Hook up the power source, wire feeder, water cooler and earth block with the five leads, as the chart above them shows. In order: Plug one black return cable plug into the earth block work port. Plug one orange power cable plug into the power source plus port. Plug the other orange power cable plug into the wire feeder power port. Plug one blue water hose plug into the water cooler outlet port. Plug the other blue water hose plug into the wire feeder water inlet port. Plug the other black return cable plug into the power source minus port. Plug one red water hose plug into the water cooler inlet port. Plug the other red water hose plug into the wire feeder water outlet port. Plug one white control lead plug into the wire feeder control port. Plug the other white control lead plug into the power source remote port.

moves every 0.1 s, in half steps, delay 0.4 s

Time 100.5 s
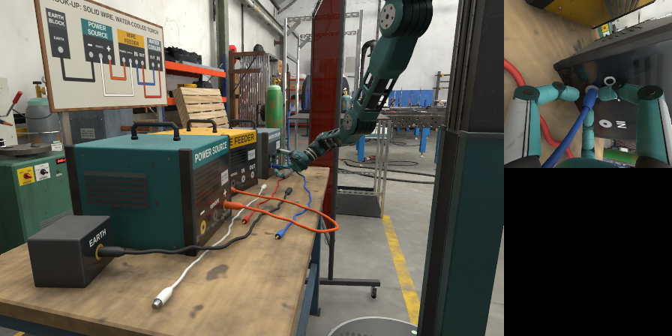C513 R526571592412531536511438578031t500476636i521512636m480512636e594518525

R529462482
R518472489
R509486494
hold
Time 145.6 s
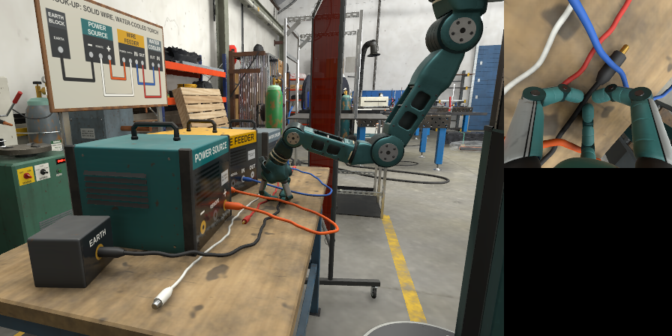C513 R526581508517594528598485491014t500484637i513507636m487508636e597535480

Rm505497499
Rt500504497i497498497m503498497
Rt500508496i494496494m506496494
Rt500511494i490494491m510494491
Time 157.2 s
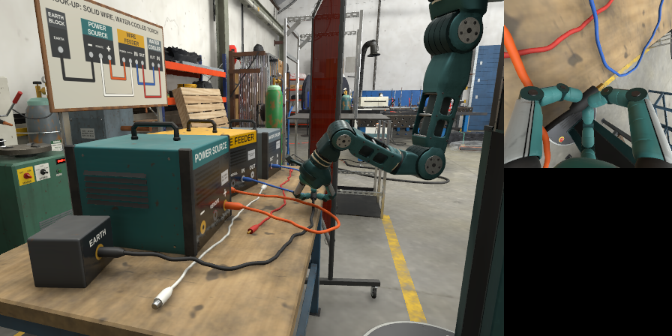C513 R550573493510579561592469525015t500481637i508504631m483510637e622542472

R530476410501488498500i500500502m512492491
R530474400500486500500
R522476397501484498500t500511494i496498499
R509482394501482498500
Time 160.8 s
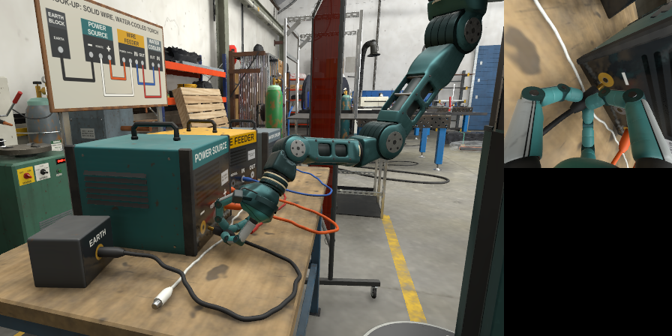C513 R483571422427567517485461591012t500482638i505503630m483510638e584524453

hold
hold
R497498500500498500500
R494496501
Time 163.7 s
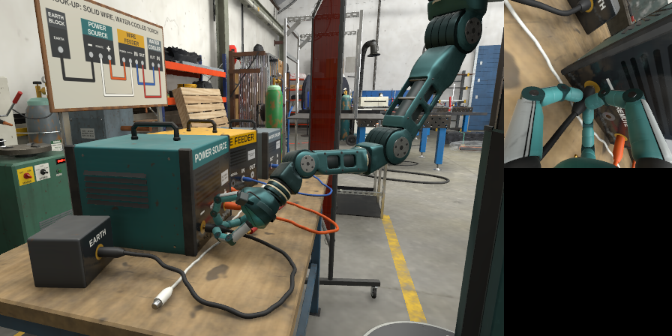C513 R479568423413546518495455589012t500482638i504502630m482510638e589527454

R512518497504508515500t500497499i512507505m498501499
R510514497i512507506m500500499
R503506500500500503500t500501500i510506506
Rt500501500i505503503m502499499
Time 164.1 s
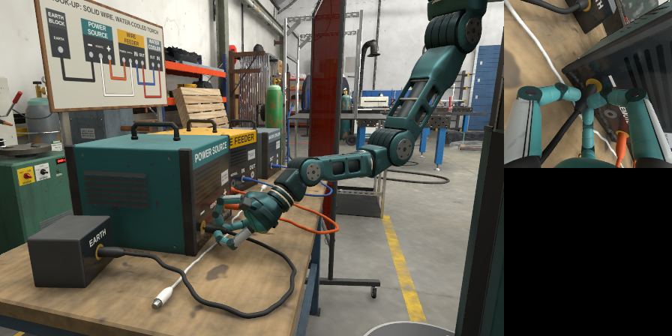C513 R480570423411540521500454589019t500479637i508504630m480512638e590528454

Rt500505500i499499501m503498500
Rt500506500i495497500m504497500
Ri495497499m504498500
Rt500504500i495497499m505497500
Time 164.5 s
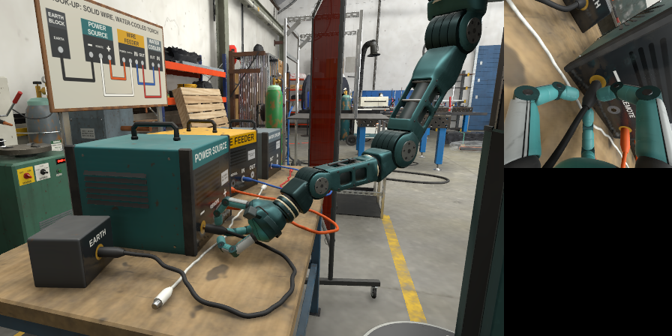C513 R481572422409534524505453588032t500477637i521512637m479512637e592529453

Rt500503500i495497500m505497500
Rt500503500i499500500
Rt500499499i499499499m501499499
Rt500507494i488493491m511494491
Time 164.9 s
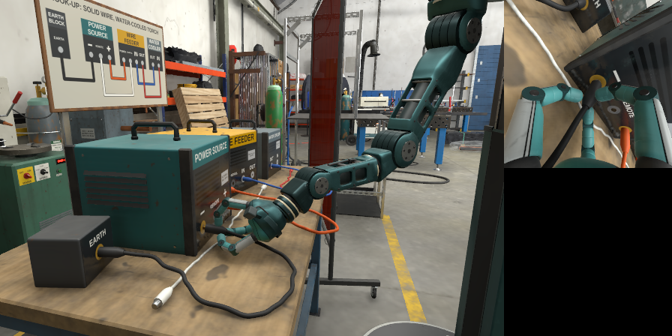C513 R481572422409534524505453588022t500482637i518510637m483510637e592529453

Rt500513489i480488483m519489483
Rt500514490i479488483m519489483
Rt500515489i477487480m521488481
R500502500t500514490i479488482m520489482
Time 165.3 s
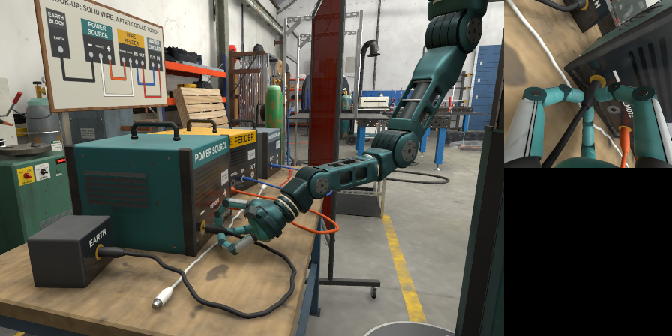C513 R482572422409534524505453588019t500484637i517510637m486508637e593530453

Rt500516488i477487480m522487479
Rt500518486i475486478m524486476
Rt500518484i474485477m525485473
hold
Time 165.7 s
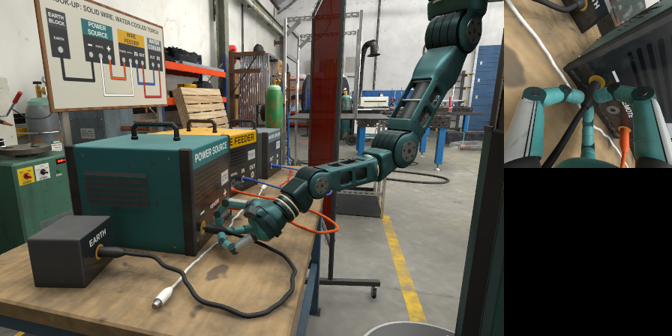C513 R481571422409534524505453588016t500485636i516509635m486508636e592529453

Ri475485478
R497502500498500496500
R494496501496500489500
R492492501496500485500i475486480
R485494504
R479496504
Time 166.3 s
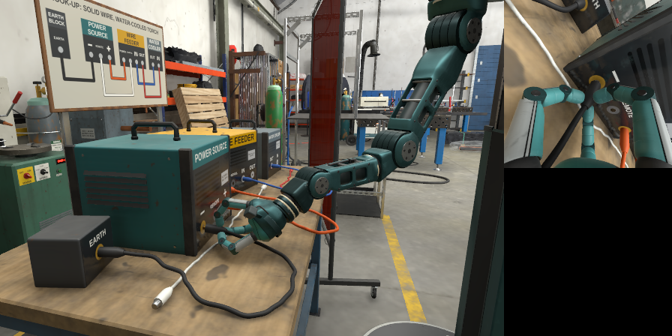C513 R481571422409534524505453588016t500485636i515509634m486508637e592529453

R475496506
R472494507
R471496506t500519484i476486482
R472496507i475486480m525485474
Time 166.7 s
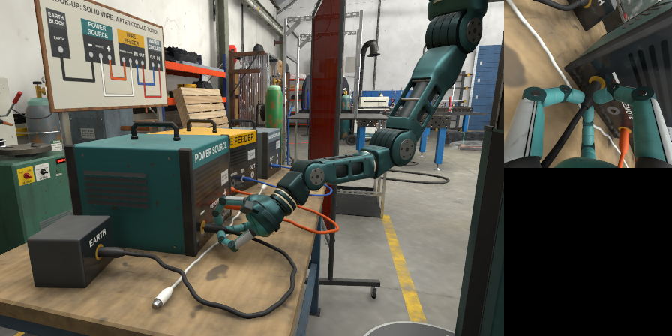C513 R481571422412541523502454589016t500485636i515509634m486508636e591528453

R477496508
R481498506
R489500504
R496500502
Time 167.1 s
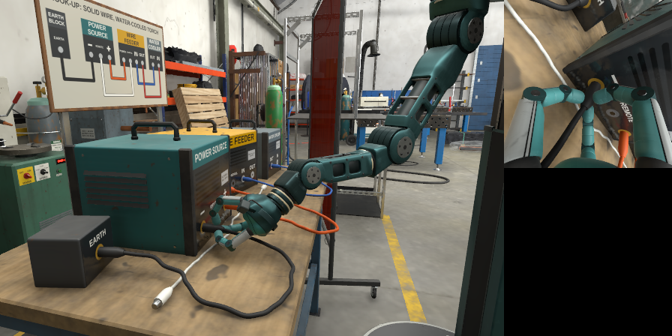C513 R479571422412541523501454589016t500485635i515509633m486508636e589527452

R498500503
R496502502
R496502502
hold
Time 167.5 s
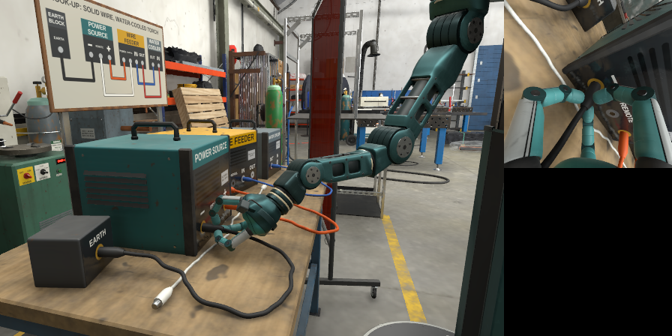C513 R479571422412541523501454589016t500485636i515509633m486508636e589527453

hold
R500500500
R503500500
R500500500t500517486i477487482m523486477
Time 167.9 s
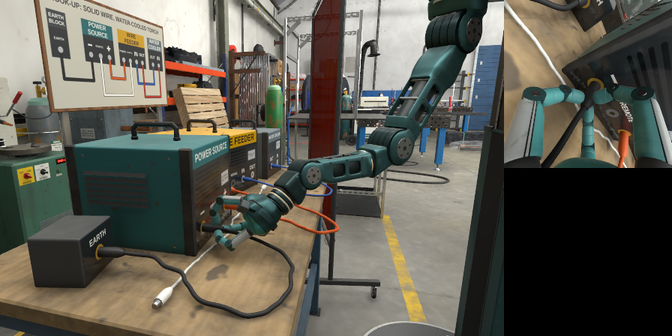C513 R480571423412541523502454589016t500485636i515509633m486508637e589528453

R497500500t500511492i485491490m516491487
Rt500503498i496497498m504497497
R496500502t500499500i500500501m499500500
Rt500498500i501501500
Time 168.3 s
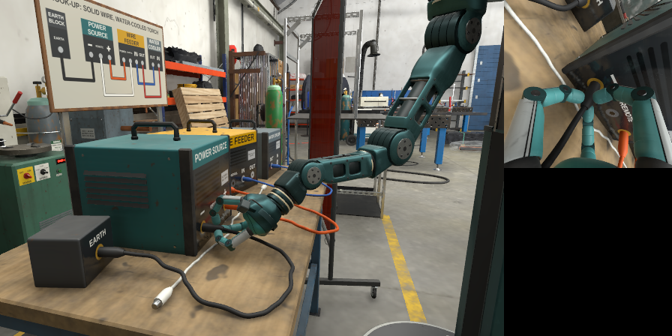C513 R480571423412541523502454589016t500485636i515509634m486508637e590528453

R496500502t500498500i502501500m498501500
Rt500497500i502501500m498501500
Rt500492500i506504501m493504500
Rt500490500i507504502m492505500
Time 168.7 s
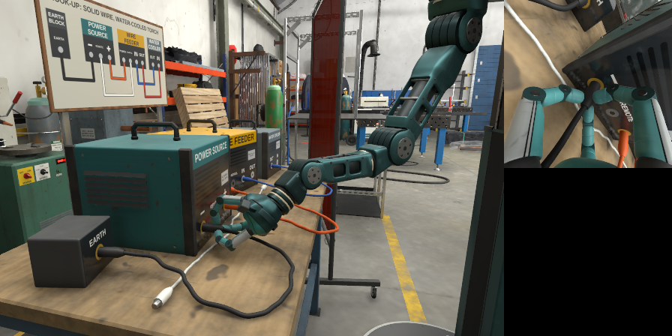C513 R480571422412541523502454589017t500484636i515509634m485508637e590528453

Rt500493500m494504500
Ri502501501
Ri501500501
hold
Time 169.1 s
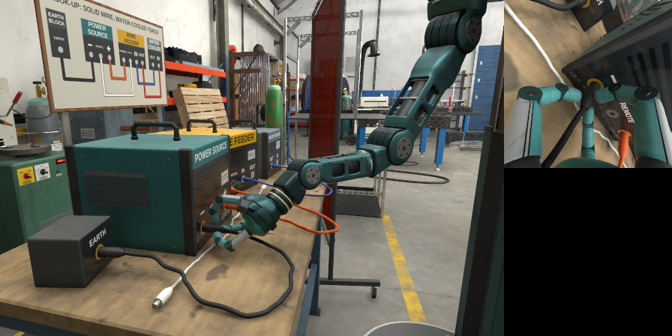C513 R479571423412541523502454589027t500478636i519511635m481511637e589528453

Rt500501500
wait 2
R506492499t500499500
R512480497t500499500
R528464493
R541454488
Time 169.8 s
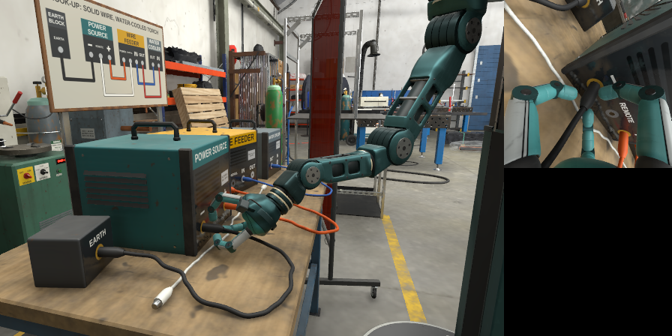C513 R479570423412541523502454589036t500474636i523513636m477513637e589528453

R559452484
R576456479
R590472473
R597488470
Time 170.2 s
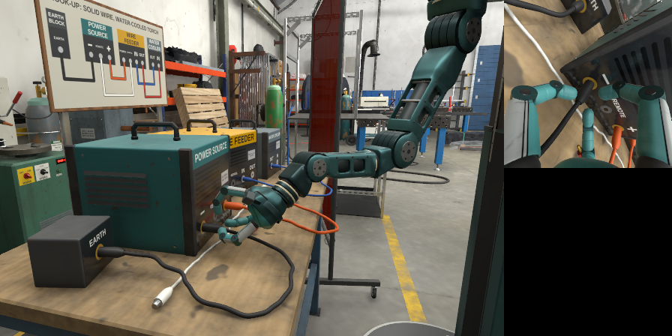C513 R484565421412541523501454589037t500473636i523513636m477513637e593530454

R593500472
R581506476
R559510482
R536510489
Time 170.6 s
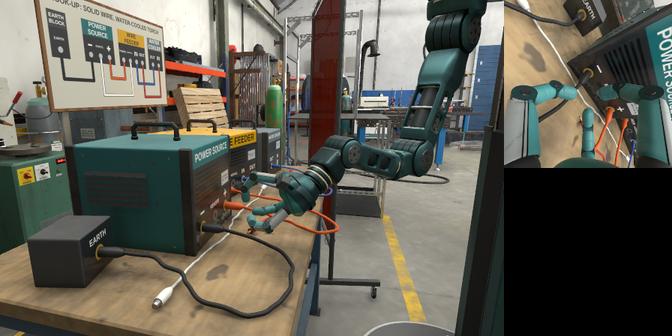C513 R501557416412541522501454589037t500473636i523513636m477513637e604536455

R516504495
R504502498
hold
hold
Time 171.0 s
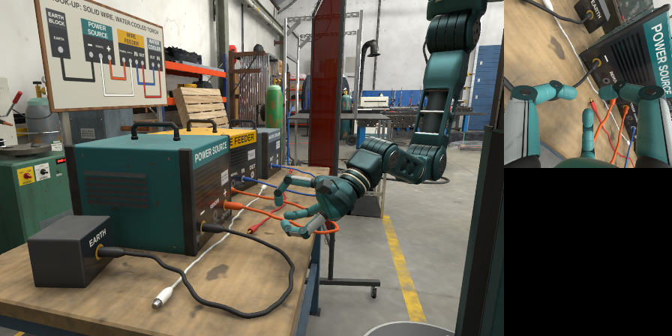C513 R517558412412541523502454589037t500473636i523513636m477513637e615540457

hold
B501500494
B503500483
B506500469
R498500503 B508500457
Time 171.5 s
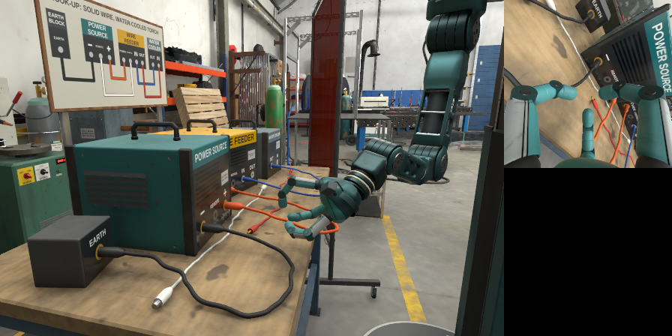C513 R518559411412541523502454589037t500473636i523513636m477513637e617540458

B510499446
B512499437
R501500503 B513499430
B514499424
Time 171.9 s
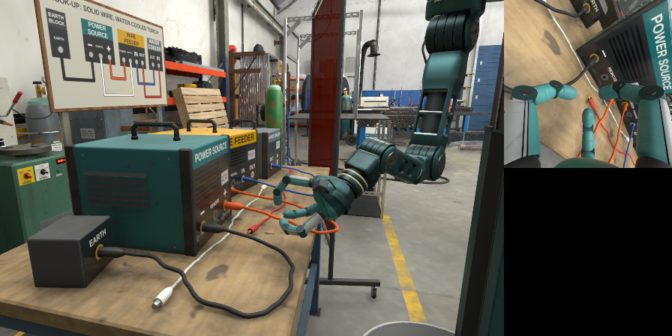C513 R514559417413541527506454589037t500473636i523513636m477513637e615540460

R499500502 B515499420
B515499418
B515499418
B515499421
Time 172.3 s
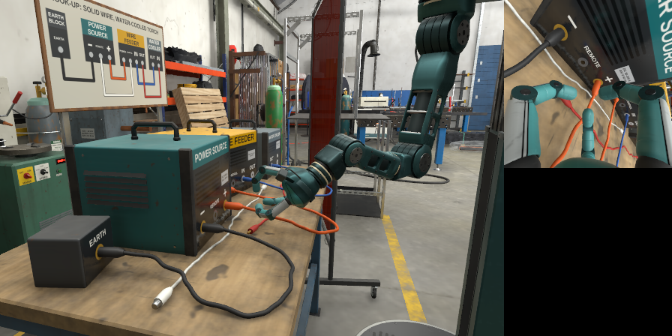C513 R503559444419541541521454586037t500473636i523513636m477513637e610540468

B514499426
B513499433
B511499441
B509499452
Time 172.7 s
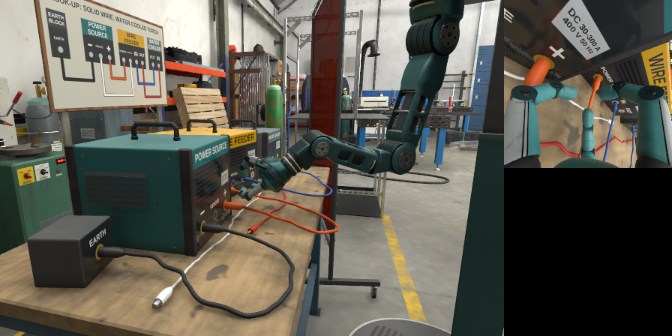C513 R495559481430541559540454579037t500473636i523513636m477513637e605540480

B507499464
R500498496 B505500477
B503500489
R500500496
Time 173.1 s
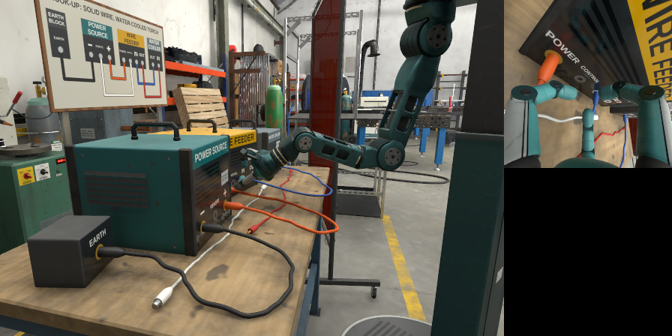C513 R496559514443541571555454570037t500473636i523513636m477513637e603540492

hold
hold
hold
hold
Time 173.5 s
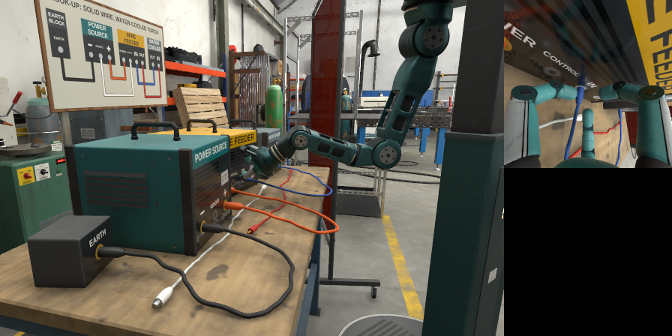C513 R498559527449541575560454566037t500473636i523513636m477513637e603540496

B500500500 E501500
E511500
E533500
E563500
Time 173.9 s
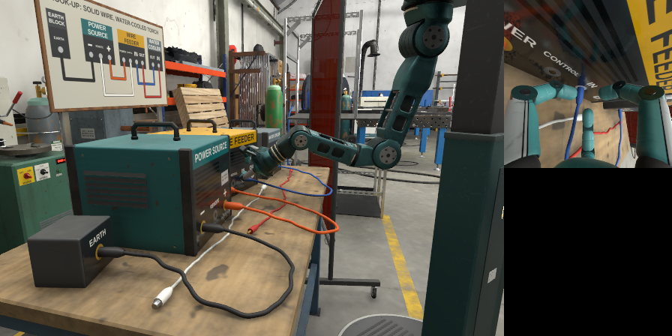C513 R498559526449541576560454566037t500473636i523513636m477513637e603540496

E594500
E621500
E642500
E653500
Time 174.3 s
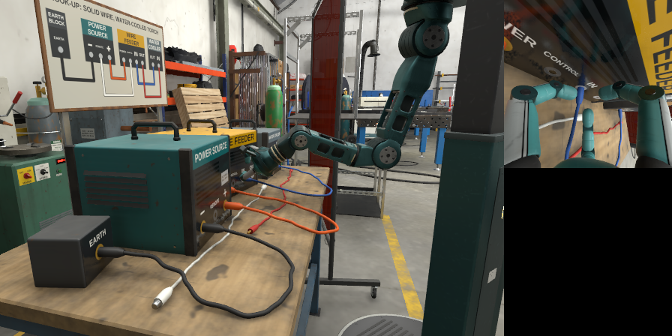C513 R498559526449541575560454566037t500473636i523513636m477513637e603540496

E655500
E648500
E631500
E607500
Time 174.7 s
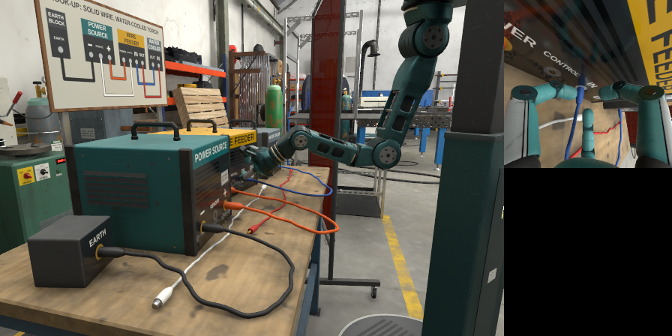C513 R498559527449541575560454566037t500473636i523513636m477513637e603540496

E575500
hold
hold
hold
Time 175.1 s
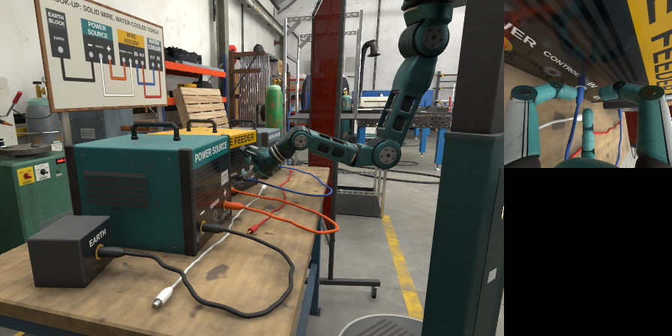C513 R498559527449541576560454566037t500473636i523513636m477513637e603540496

hold
hold
hold
hold
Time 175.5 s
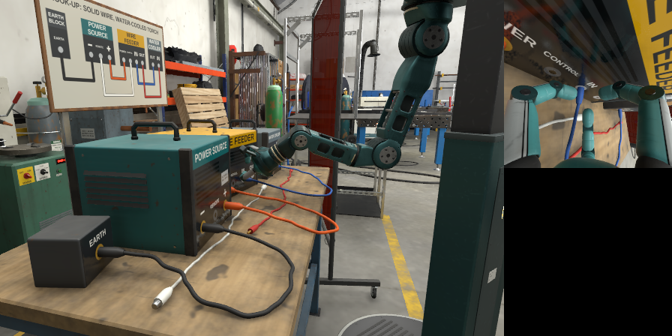C513 R498559527449541576560454566037t500473636i523513636m477513637e603540496

R509500502503494503500
R522502505508486508500
R543504511516476515500
R556506512519468520500
R558504512517470521500
R550502514515474521500
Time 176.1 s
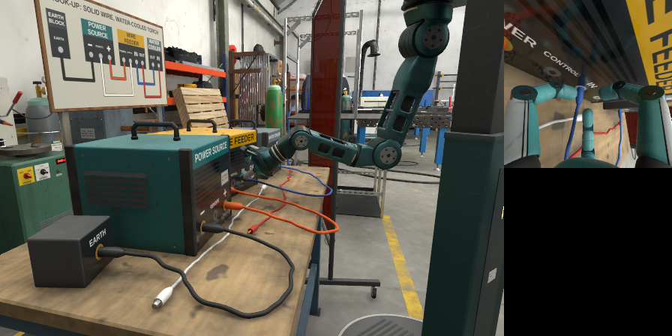C513 R499559527447540575559454566037t500473636i523513636m477513637e604540496

R544504513515474519500
R544506513515474519500
R542506515514474517500
R543504517514474515500
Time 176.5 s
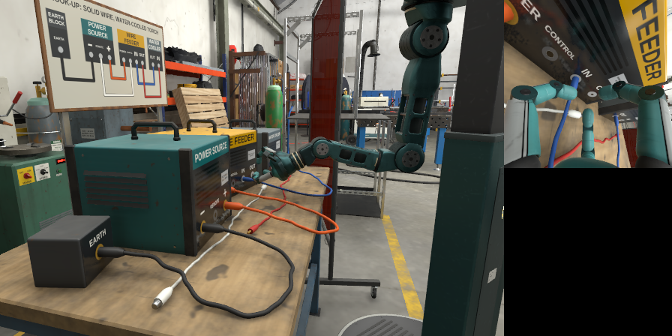C513 R509559529429524566551454572037t500473636i523513636m477513637e624543497

R540502516514472515500
R540500522518468515500
R542498534528460508500
R540498544537456502500
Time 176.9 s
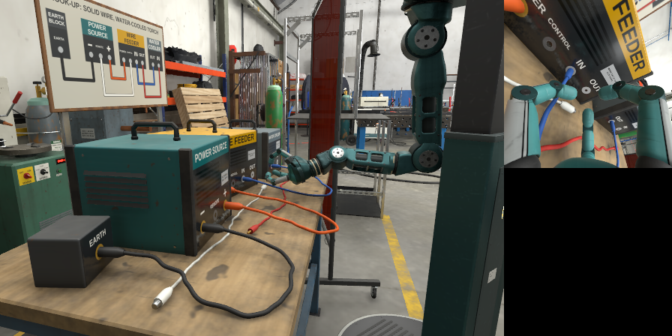C513 R518560531415507552543453577037t500473636i523513636m477513637e637542493

R534498554546456494500
R529498557550456487500
R527500558551456479500
R525500556549460473500
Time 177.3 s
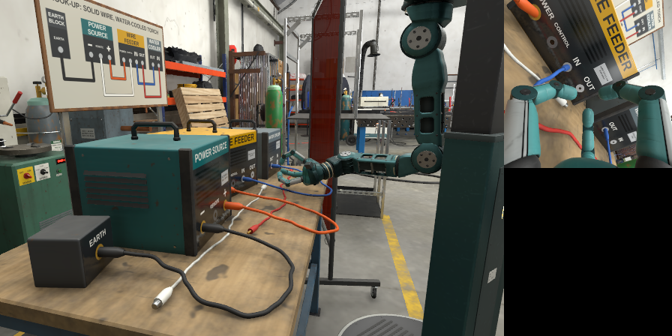C513 R527560536405493529528445578037t500473636i523513636m477513637e635542489

R525498556551464470500
R524496554554468468500
R524496554557472469500
R522496553555474471500
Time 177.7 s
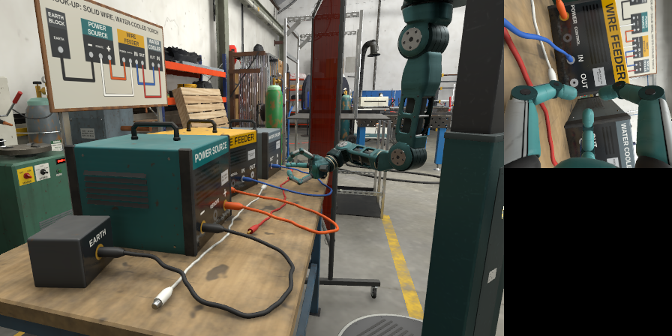C513 R535560547400497494499419559037t500473636i523513636m477513637e624543502

R521496551554476474500
R523496550554476474500
R523496550556476473500
R523494548556476475500
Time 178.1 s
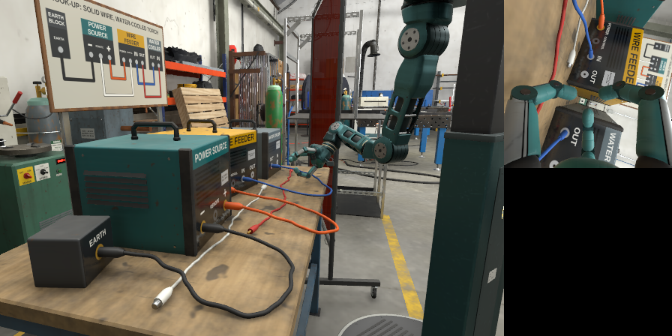C513 R541560558407525474470407520037t500473636i523513636m477513637e617540517

R523496548557476481500
R523498548558474485500
R524498546554470484500
R526498545551468479500
